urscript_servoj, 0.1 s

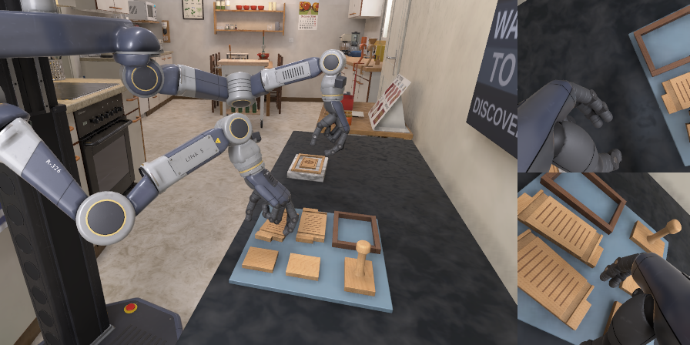R joints -21 51 -42 70 11 -92 50, 493 137 64, -15 -2 -99, 98 15 -15, 80, tips 15 -1 124, 24 95 126, 6 94 125, -10 40 66, -21 39 59. L joints 51 81 -60 53 66 -102 20, 537 421 176, -47 -28 -84, -78 -30 54, 35, tips 15 -22 124, 23 -72 125, 6 -72 125, -10 -40 66, -22 -39 60. Torso joints 489. Camera 751 -496 477, -38 84 -39, 91 42 2
servoj([-0.3676, 0.8970, -0.7270, 1.2241, 0.1884, -1.6067, 0.8688]) # right
rq_move(42) # right
set_thumb([0.015, -0.001, 0.124]) # right
set_index([0.024, 0.095, 0.126]) # right
set_middle([0.006, 0.094, 0.125]) # right
set_ring([-0.010, 0.040, 0.066]) # right
set_little([-0.021, 0.039, 0.059]) # right
servoj([0.8909, 1.4162, -1.0440, 0.9199, 1.1588, -1.7804, 0.3490]) # left
rq_move(162) # left
set_thumb([0.015, -0.022, 0.124]) # left
set_index([0.023, -0.072, 0.125]) # left
set_middle([0.006, -0.072, 0.125]) # left
set_ring([-0.010, -0.040, 0.066]) # left
set_little([-0.022, -0.039, 0.060]) # left
set_torso([0.489])

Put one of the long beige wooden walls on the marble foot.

servoj([-0.4133, 0.9006, -0.7447, 1.2123, 0.1189, -1.6005, 0.9664]) # right
rq_move(43) # right
set_index([0.024, 0.094, 0.126]) # right
set_ring([-0.010, 0.041, 0.066]) # right
set_little([-0.021, 0.039, 0.060]) # right
rq_move(161) # left
set_little([-0.021, -0.039, 0.060]) # left
